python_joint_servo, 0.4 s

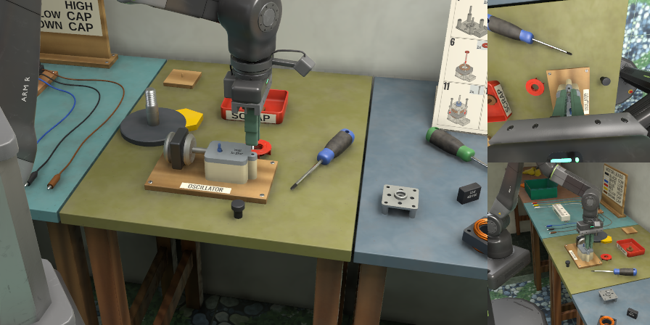R joints 73 33 83 0 64 -121, 143 -492 99, 0 0 -100, -75 66 0, 8. Torso joints 355. Base. Camera -702 -4 700, 73 -40 -56, -49 -87 -1
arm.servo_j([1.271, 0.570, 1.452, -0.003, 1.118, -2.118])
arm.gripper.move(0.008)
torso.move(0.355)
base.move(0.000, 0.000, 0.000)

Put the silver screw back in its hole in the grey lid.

arm.servo_j([1.271, 0.577, 1.459, -0.002, 1.101, -2.119])
arm.gripper.move(0.000)
